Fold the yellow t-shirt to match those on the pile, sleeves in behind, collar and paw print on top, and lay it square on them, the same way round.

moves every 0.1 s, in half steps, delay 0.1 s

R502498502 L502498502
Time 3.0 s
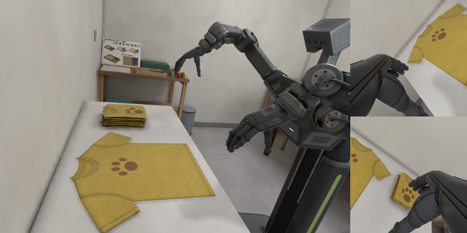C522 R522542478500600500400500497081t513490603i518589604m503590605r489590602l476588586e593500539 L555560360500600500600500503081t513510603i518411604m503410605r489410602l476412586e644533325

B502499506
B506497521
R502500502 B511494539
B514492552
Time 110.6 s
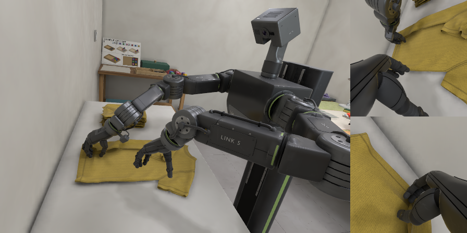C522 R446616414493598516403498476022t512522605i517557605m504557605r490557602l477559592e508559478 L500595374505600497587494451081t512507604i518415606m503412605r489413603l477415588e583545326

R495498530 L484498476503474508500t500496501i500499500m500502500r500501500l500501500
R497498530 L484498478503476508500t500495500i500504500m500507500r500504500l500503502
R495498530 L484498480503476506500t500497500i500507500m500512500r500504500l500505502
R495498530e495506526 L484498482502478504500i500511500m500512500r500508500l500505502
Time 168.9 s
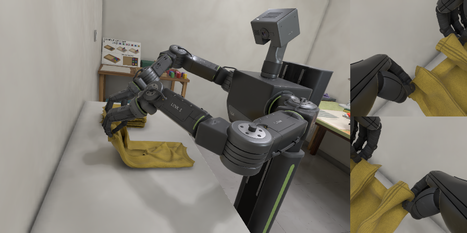C522 R458587436486597482410480461000t513540601i514551605m503548605r490544602l476545592e515531524 L465587406480598509598520506000t514460601i513449606m504452605r489457602l476456592e555554350

B447500500
B448500500
B458500500
B474500500
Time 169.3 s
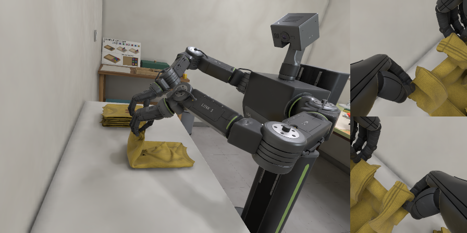C522 R481585441485597482410479461000t513540601i514551605m503548605r490544602l476545592e535531528 L488585411479597509598521506000t514460601i513449606m504452605r489457602l476456592e575554355

hold
hold
hold
hold
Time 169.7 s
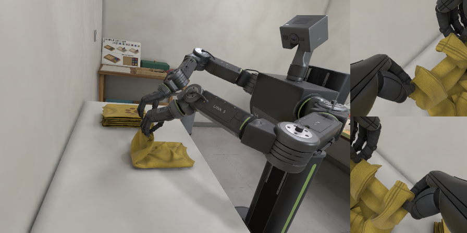C522 R483586442486597482410480461000t513540601i514551605m503548605r490544602l476545592e537531528 L490586412479597509598520506000t514460601i513449606m504452605r489457602l476456592e577554356

hold
hold
hold
hold
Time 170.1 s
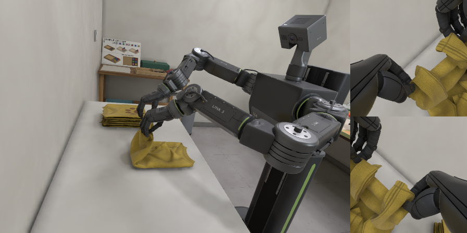C522 R484585442486597482410479461000t513540601i514551605m503548605r490544602l477545592e537531529 L491586412479597509598521506000t514460601i513449606m504452605r489457602l476456592e577554356

hold
hold
hold
R514502505497500506500 L514500503499500506500
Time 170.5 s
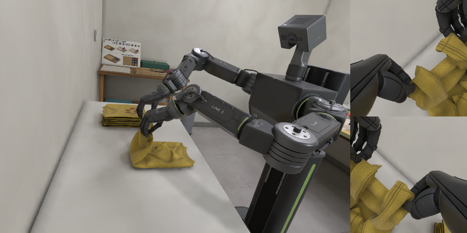C522 R484586442486597482410480461000t513540601i514551605m503548605r490544602l477545592e537531529 L491586412479597509598520506000t514460601i513449606m504452605r489457602l476456592e577554356

R525504509497500512500 L525504509499500512500
R537508512494500517500 L537508512500500518500
R543510513492500519500 L545508515500500522500
R547512513492500521500 L547512513500500522500
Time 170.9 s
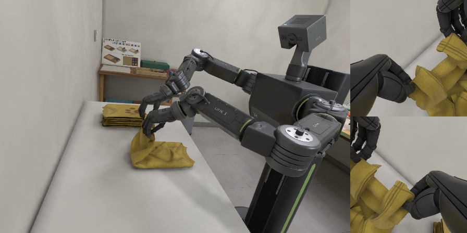C522 R487586443480596480412474462000t513540601i514551605m503548605r490544602l477545592e538533533 L494587413473596508596526506000t514460601i513449606m504452605r489457602l476456592e580557353

R547516513492500519500 L549514513500500522500
R547520513492500519500e503534524 L547520513500500522500
R549524513492500519500e504534523 L547522513498500522500
R547526513492500519500e504536523 L547528513498500520500
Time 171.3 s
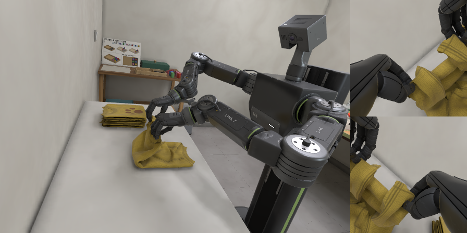C522 R493589445470592476415463463000t513540601i514551605m503548605r490544602l477545592e539538537 L501589415462592508592538506000t514460601i513449606m504452605r489457602l476456592e584562350

R547530511492500519500e502540518 L547530513498500520500
R545534511492500517500e502546518 L545534513500502518500
R543536511492500517500e501546510 L543536513500502518500
R541536510492498515500 L541538510500500516500
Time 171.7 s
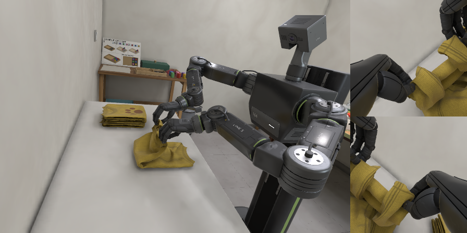C522 R500594446461588472419453465000t513540601i514551605m503548605r490544602l477545592e539545540 L507593417453588507588547506000t514460601i513449606m504452605r489457602l476456592e587567349

R539536510493498513500 L539538510498500516500
R535536510493500513500 L535536508499500514500
R531538507495500512500 L531536507499500512500
R528536505495500512500 L527536507499500512500
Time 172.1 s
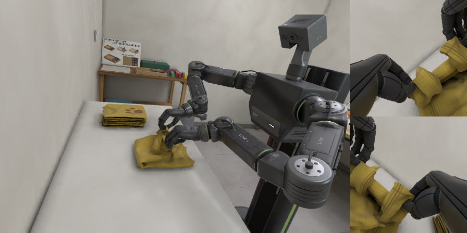C522 R505599448455584469423446466000t513540601i514551605m503548605r490544602l477545592e540551541 L513599418445584507584554505000t514460601i513449606m504452605r489457602l476456592e591573348

R526534505495500510500 L523534507501500510500e512526501
R518524504 L518524504
Re500512498
L506504501500500502500
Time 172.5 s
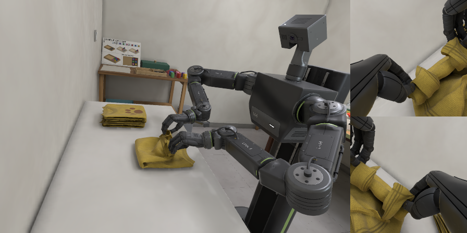C522 R508604449451581467426441468000t513540601i514551605m503548605r490544602l477545592e540556542 L516604419441581507581558505000t514460601i513449606m504452605r489457602l476456592e593576348

R504500500
hold
hold
hold
